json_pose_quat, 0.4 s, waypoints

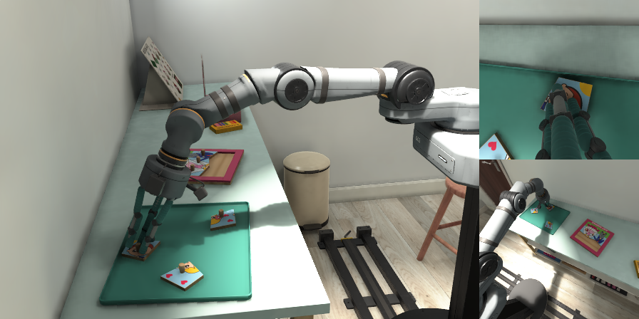R 855 128 31, 44 10 -89, 65 -73 23, 22. Base. Camera 689 1094 614, -7 -92 -38, -99 9 -5
{"arm": {"position": [0.855, 0.128, 0.031], "rotation": [0.035, 0.901, 0.367, 0.229], "gripper": 0.022}, "base": [0.000, 0.000, 0.000]}

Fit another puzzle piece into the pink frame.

{"arm": {"position": [0.854, 0.128, 0.030], "rotation": [0.035, 0.901, 0.367, 0.228], "gripper": 0.000}}
